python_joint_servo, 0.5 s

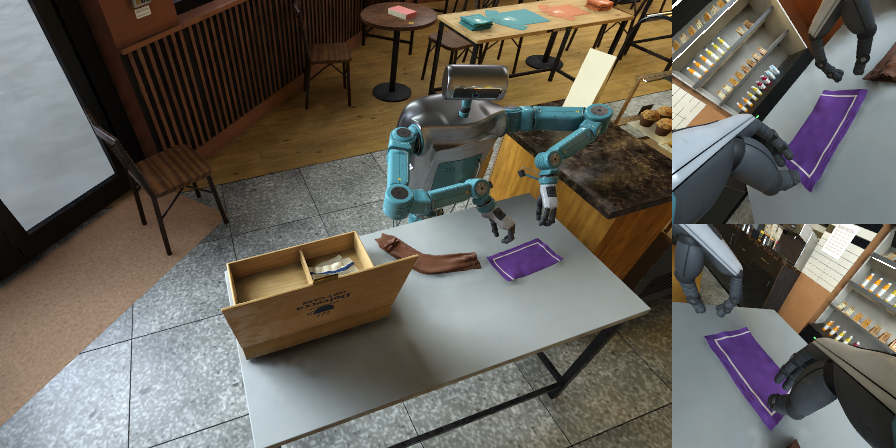R joints 97 33 -89 123 47 -67 77, 489 -9 102, 1 20 -98, 92 39 9, 17, tips 15 31 124, 21 63 125, 4 63 125. L joints 122 58 -116 139 46 -62 79, 471 178 103, 8 -2 -100, -96 27 -8, 16, tips 15 -31 124, 21 -62 125, 4 -63 125. Torso joints 195. Base. Camera 1238 -887 1162, -67 22 -70, 33 94 -2
right.servo_j([1.690, 0.576, -1.558, 2.148, 0.816, -1.175, 1.350])
right.gripper.move(0.017)
right.move_thumb(0.015, 0.031, 0.124)
right.move_index(0.021, 0.063, 0.125)
right.move_middle(0.004, 0.063, 0.125)
left.servo_j([2.123, 1.019, -2.026, 2.425, 0.803, -1.076, 1.373])
left.gripper.move(0.016)
left.move_thumb(0.015, -0.031, 0.124)
left.move_index(0.021, -0.062, 0.125)
left.move_middle(0.004, -0.063, 0.125)
torso.move(0.195)
base.move(0.000, 0.000, 0.000)

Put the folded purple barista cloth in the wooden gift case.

right.servo_j([1.729, 0.576, -1.583, 2.112, 0.925, -1.053, 1.142])
right.gripper.move(0.053)
right.move_thumb(0.015, 0.010, 0.124)
right.move_index(0.021, 0.083, 0.125)
right.move_middle(0.004, 0.083, 0.125)
left.servo_j([2.126, 0.986, -2.040, 2.288, 0.920, -0.883, 1.119])
left.gripper.move(0.050)
left.move_thumb(0.015, -0.013, 0.124)
left.move_index(0.021, -0.081, 0.125)
left.move_middle(0.004, -0.081, 0.125)
torso.move(0.196)
